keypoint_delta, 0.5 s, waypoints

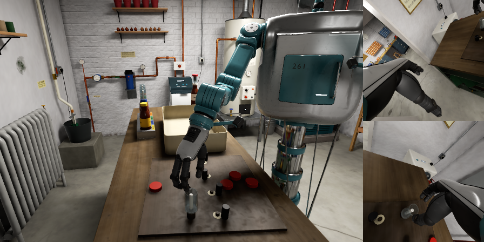R 21 322 445, 0 100 1, -65 0 -76, 48, tips 15 15 124, 24 78 125, 7 78 125. L 508 194 475, 0 100 0, 37 0 93, 96, tips 15 12 123, 21 -106 124, 4 -106 125. Base. Camera 453, -1 34 94, 100 1 0

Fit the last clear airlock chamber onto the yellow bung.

R499511501503500502497500495t500499500i500501500 L500500500 B500500500
